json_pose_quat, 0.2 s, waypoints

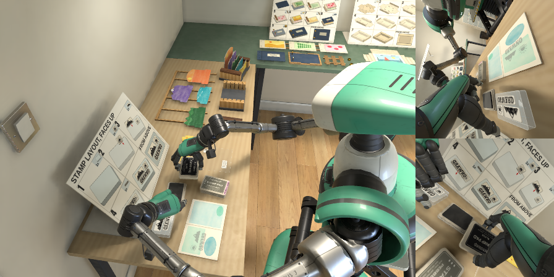R 599 17 58, 0 0 -100, 95 32 0, 64, tips 15 6 125, 24 85 125, 7 85 125, -10 43 56, -22 42 51. L 588 200 56, 39 -46 -80, 71 71 -6, 72, tips 15 12 123, 15 -106 124, 7 -44 74, -10 -41 65, -21 -39 59. Base. Camera 262 630 878, 28 -66 -70, -92 -39 0
{"right": {"position": [0.599, 0.017, 0.058], "rotation": [0.002, 0.581, 0.814, 0.000], "gripper": 0.064, "thumb": [0.015, 0.006, 0.125], "index": [0.024, 0.085, 0.125], "middle": [0.007, 0.085, 0.125], "ring": [-0.010, 0.043, 0.056], "little": [-0.022, 0.042, 0.051]}, "left": {"position": [0.588, 0.200, 0.056], "rotation": [0.279, 0.355, 0.880, -0.147], "gripper": 0.072, "thumb": [0.015, 0.012, 0.123], "index": [0.015, -0.106, 0.124], "middle": [0.007, -0.044, 0.074], "ring": [-0.010, -0.041, 0.065], "little": [-0.021, -0.039, 0.059]}, "base": [0.000, 0.000, 0.000]}

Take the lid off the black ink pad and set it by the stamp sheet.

{"right": {"position": [0.591, -0.022, 0.057], "rotation": [0.001, 0.581, 0.814, -0.002], "gripper": 0.050, "thumb": [0.016, 0.030, 0.123], "index": [0.024, 0.073, 0.124], "middle": [0.006, 0.074, 0.123], "little": [-0.021, 0.041, 0.051]}, "left": {"position": [0.586, 0.205, 0.057], "rotation": [0.267, 0.279, 0.914, -0.125], "gripper": 0.071, "thumb": [0.015, 0.011, 0.123], "index": [0.015, -0.105, 0.124], "ring": [-0.010, -0.040, 0.065], "little": [-0.021, -0.039, 0.058]}}
